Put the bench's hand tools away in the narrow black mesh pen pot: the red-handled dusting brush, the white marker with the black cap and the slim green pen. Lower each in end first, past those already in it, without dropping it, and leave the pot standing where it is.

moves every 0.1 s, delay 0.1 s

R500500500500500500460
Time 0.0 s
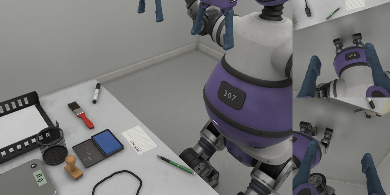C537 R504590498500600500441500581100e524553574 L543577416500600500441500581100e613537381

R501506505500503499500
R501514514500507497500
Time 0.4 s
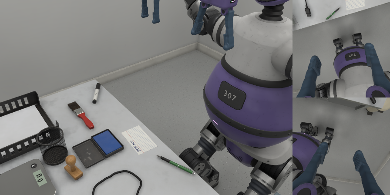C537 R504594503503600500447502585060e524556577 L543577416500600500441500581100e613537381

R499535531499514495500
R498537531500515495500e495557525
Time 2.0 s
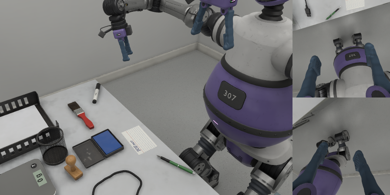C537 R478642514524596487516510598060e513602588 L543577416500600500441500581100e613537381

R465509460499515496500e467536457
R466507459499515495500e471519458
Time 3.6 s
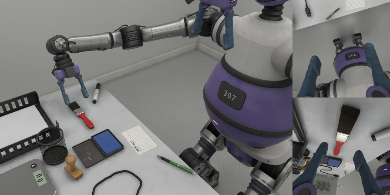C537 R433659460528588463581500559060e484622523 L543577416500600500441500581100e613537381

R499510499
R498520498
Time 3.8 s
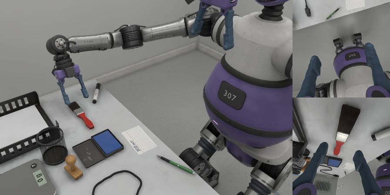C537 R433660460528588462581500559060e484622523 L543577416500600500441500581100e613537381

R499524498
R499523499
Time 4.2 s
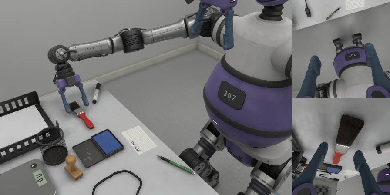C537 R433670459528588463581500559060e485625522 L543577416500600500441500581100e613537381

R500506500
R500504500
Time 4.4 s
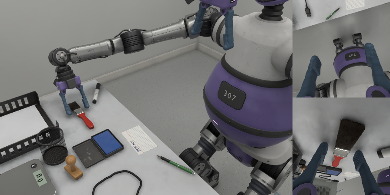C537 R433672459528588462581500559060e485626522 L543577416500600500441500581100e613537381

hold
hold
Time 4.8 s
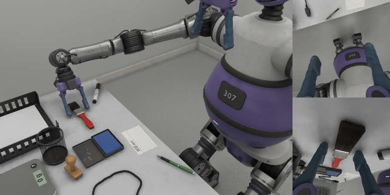C537 R433673459528588462581500559060e485627522 L543577416500600500441500581100e613537381

R500500500500500500460
R500500500500500500460
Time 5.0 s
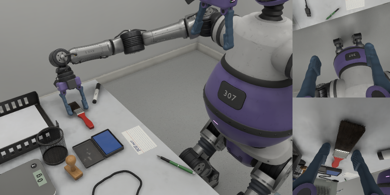C537 R433673459528588462581500559039e485627522 L543577416500600500441500581100e613537381

R500500500500500500490
R500500500500500500490
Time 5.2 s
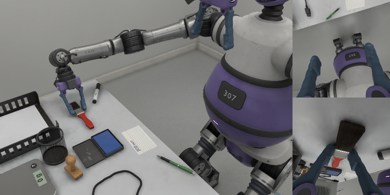C537 R433673459528588462581500559033e485627522 L543577416500600500441500581100e613537381

R500500500500500500490
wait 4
R500490500
R500479499501499501500
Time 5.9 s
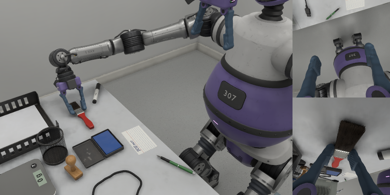C537 R433672459528588462581500559033e485627522 L543577416500600500441500581100e613537381

R499471499502497504500
R499467498503495508500
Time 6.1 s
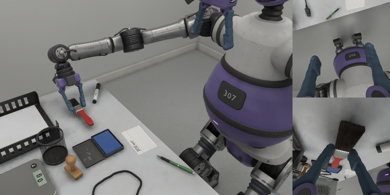C537 R433667459527589463580501560033e485625522 L543577416500600500441500581100e613537381

R498464496505493512500
R498463494506492514500
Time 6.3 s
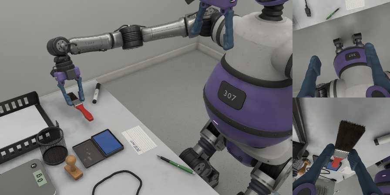C537 R432659458521592467577505564033e484622523 L543577416500600500441500581100e613537381

R498464492505492514500
R498465490505492514500
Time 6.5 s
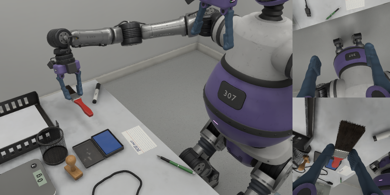C537 R432651457513595472572510569033e483618523 L543577416500600500441500581100e613537381

R497467488506492515500
R497468485506492515500
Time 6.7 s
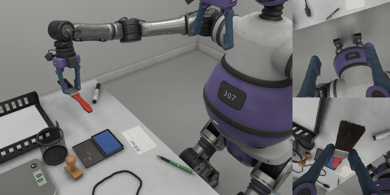C537 R431643454504597477566515574033e483614522 L543577416500600500441500581100e613537381

R497470483505491514500
R496472482505491514500
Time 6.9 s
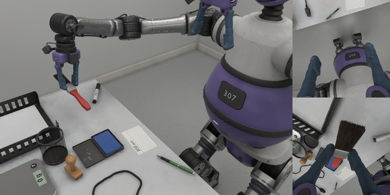C537 R430636451494598481559519579033e483610519 L543577416500600500441500581100e613537381

R496475480506492515500
R497476478506492515500
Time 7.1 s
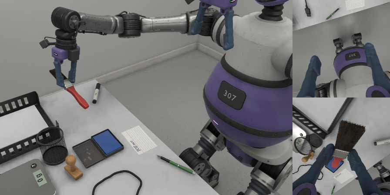C537 R429630447484598485551521583033e483606516 L543577416500600500441500581100e613537381

R496479477505492515500
R496482476505492515500
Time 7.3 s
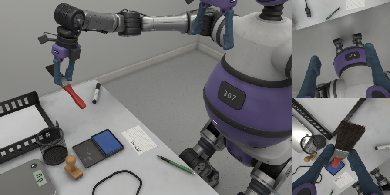C537 R429625442474596488543523587033e483603512 L543577416500600500441500581100e613537381

R496484475506492515500
R496485474506491515500
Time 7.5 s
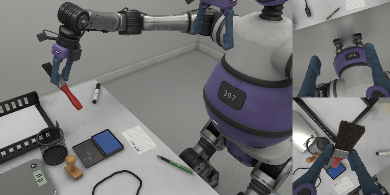C537 R428621436463593490535524591033e484600508 L543577416500600500441500581100e613537381

R496488474505491515500
R496490474505492515500
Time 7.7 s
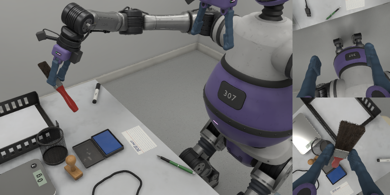C537 R427618430454588491526523594033e485597503 L543577416500600500441500581100e613537381

R496493475506492514500
R497494475506492514500
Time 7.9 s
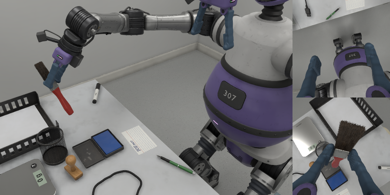C537 R426616424445583492517521596033e486596500 L543577416500600500441500581100e613537381

R497496475505491515500
R497498475505491515500e504504486
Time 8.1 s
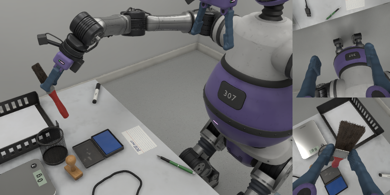C537 R425615419436577492509518598033e488595496 L543577416500600500441500581100e613537381

R497499476505492515500e504505486
R497500477505492515500e504505490
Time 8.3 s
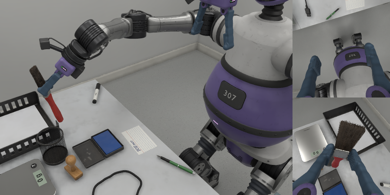C537 R425615413428569490500514599033e489596493 L543576416500600500441500581100e613537381

R497501480506491515500
R498502482506491514500
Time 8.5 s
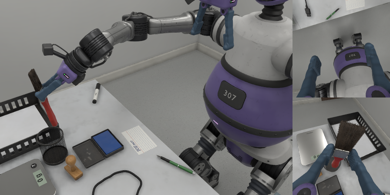C537 R424615408421561488493509599033e490597490 L543577416500600500441500581100e613536380

R498502486504493512500
R499502490503495510500
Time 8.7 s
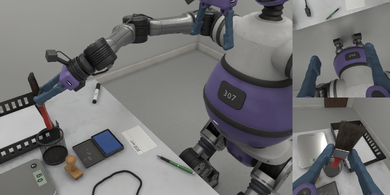C537 R423615404416553486485504599033e490598489 L543577416500600500441500581100e613537381

R499501495502497506500e500498501
hold
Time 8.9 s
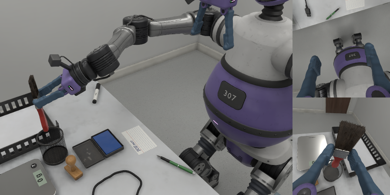C537 R423616403413547484482501598033e490599489 L543577416500600500441500581100e613537381

hold
hold
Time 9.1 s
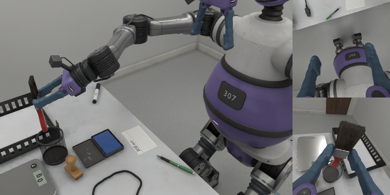C537 R423615402413547484482500598033e490598489 L543577416500600500441500581100e613537381

R500507500500500499500
R499516500
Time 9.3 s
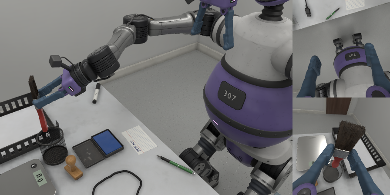C537 R423616402413547484482500598033e490598489 L543577416500600500441500581100e613537381

R497528500500500498500e499506499
R496536499500500497500e500508497
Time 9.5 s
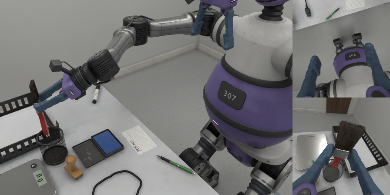C537 R423621402414548484482500598033e490599489 L543577416500600500441500581100e613537381

R495538499500500496500e502512496 Le500502501
R494538499501500495500
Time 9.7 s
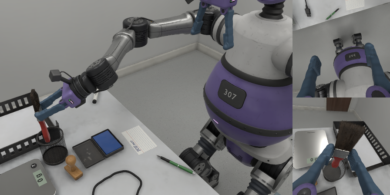C537 R422629402415550484482501598033e490601488 L543577416500600500441500581100e613536380

R494530499501500496500
R495522499500500496500
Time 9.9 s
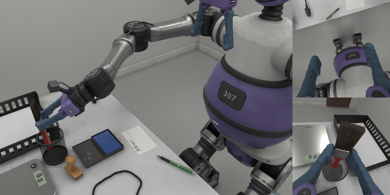C537 R420637402417553484482501598033e491604487 L543577416500600500441500581100e613537381

R497515499500500497500
R498510500
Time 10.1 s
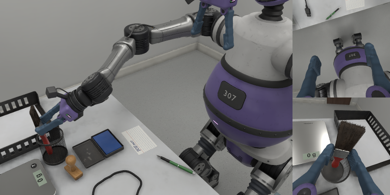C537 R419641402418556484482501598033e491607486 L543576416500600500441500581100e613537381

R499506500
R500503500
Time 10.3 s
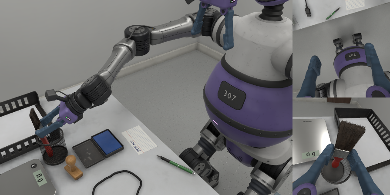C537 R419644402419556485482501598033e492608485 L543577416500600500441500581100e613537381

hold
R500500500
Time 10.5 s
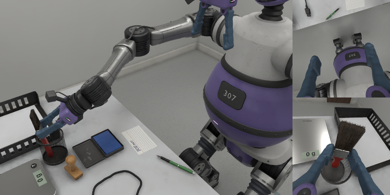C537 R419644402419556484482501598033e492608485 L543577416500600500441500581100e613537381

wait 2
R500500500500500500521
hold
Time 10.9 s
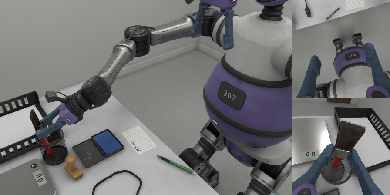C537 R419644402419556484482501598033e492608485 L543577416500600500441500581100e613537381

hold
hold
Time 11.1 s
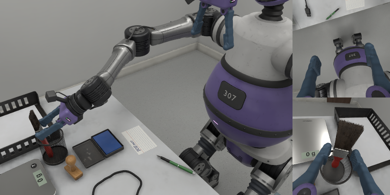C537 R419644402419556484482501598054e492608485 L543577416500600500441500581100e613537381

R501499500
R509494502
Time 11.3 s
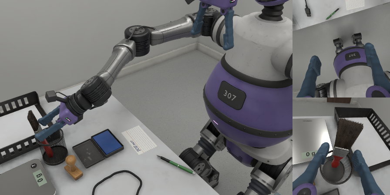C537 R419644402419556484482501598054e492608485 L543577416500600500441500581100e613537381

R517487504500501499500
R525479506499507497500
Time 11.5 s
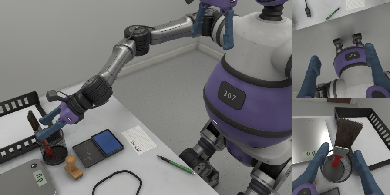C537 R420643402419556484482501598054e491607486 L543577416500600500441500581100e613537381

R530474507497513496500
R528474505496514496500
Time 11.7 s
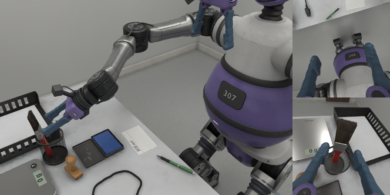C537 R425639403419558488486502599054e491605488 L543577416500600500441500581100e613537381

R521480505497513495500
R511489503498508497500
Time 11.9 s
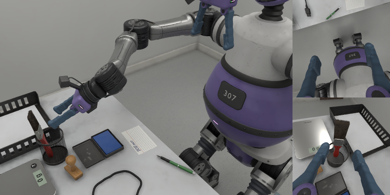C537 R432633405420560494497506600054e491602487 L543577416500600500441500581100e613537381

R504497500
hold
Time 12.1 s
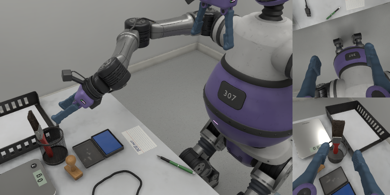C537 R435630405421562498504508600054e492600485 L543577416500600500441500581100e613537381

hold
R501500509499505498490
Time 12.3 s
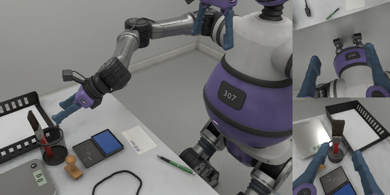C537 R435630405421562499504508600054e492600485 L543577416500600500441500581100e613537381

R502500518498511496500
R502501525496514496500
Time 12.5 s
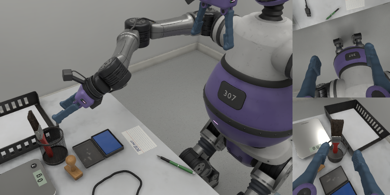C537 R435630407422563501507508599053e492600485 L543577416500600500441500581100e613537381

R504503530496515495500
R504505533496516494500
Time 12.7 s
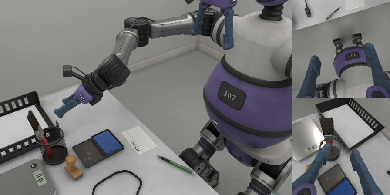C537 R436630412424565507518511598044e491600487 L543577416500600500441500581100e613537381

R504505534496517494500
R504506535496517494500
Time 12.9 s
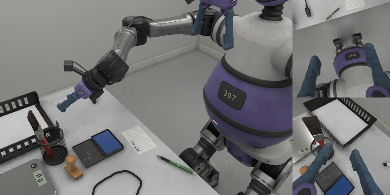C537 R436631418427568512527512595044e489600491 L543577416500600500441500581100e613537381

R504507535496517495500e493498518
R505508534496517495500e494495520
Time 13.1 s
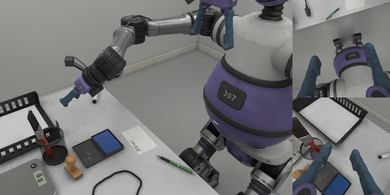C537 R438632427434572520543514589044e488601495 L543577416500600500441500581100e613537381

R505508533496517494500e495494521
R505509533496516494500e495492521
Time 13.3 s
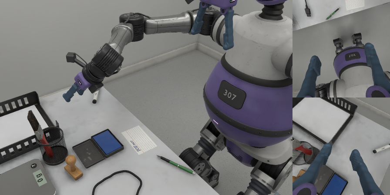C537 R439634435440575526555516582044e486600499 L543577416500600500441500581100e613536380

R505508534496516494500e495489521
R505510534496517494500e496490521
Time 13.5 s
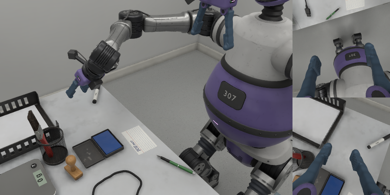C537 R440636443447579531565515574044e485598504 L543577416500600500441500581100e613537381

R504511533496517494500e497490521
R504512531496516494500e498490521
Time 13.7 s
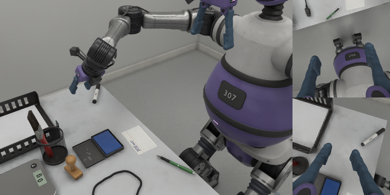C537 R441638450454582534575515564044e484596509 L543576416500600500441500581100e613536381

R505513531495516494500e499489523
R505514531495517494500e499493522
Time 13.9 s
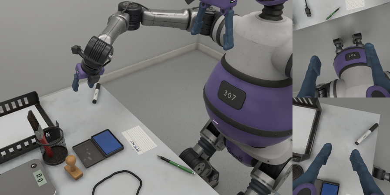C537 R442641457462585537583513554044e483594514 L543577416500600500441500581100e613536380

R505516530496517494500
R505518529496516494500
